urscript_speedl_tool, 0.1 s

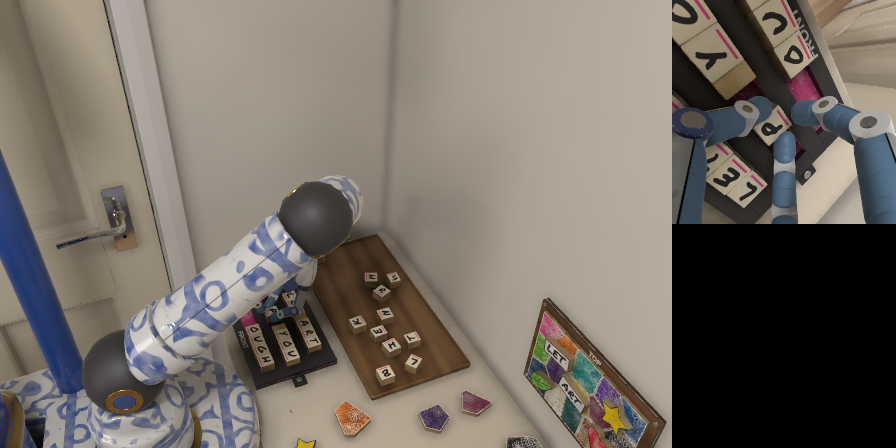R -140 895 876, -50 84 -20, -71 -27 65, 20, tips 0 -19 146, 13 8 144, -17 10 146. Camera 934, -1 62 79, 100 1 0

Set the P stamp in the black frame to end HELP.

speedl(in_tool([-0.003, -0.001, 0.004, 0.00, 0.00, 0.00]), a=5)
rq_move(220)
set_thumb([0.000, -0.021, 0.000])
set_index([0.000, 0.000, 0.000])
set_middle([-0.013, 0.030, 0.002])
